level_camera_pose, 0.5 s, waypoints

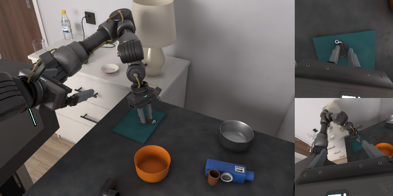R -200 345 535, 34 40 85, 86 25 -45, 110. L -6 673 771, 18 96 -20, -74 0 -67, 28. Base. Camera 1551, 0 59 80, 100 0 0
R450586384534540585586525455110 L498668443518596480426500433028 B500500500

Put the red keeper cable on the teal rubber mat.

L497647445518596480425500433110
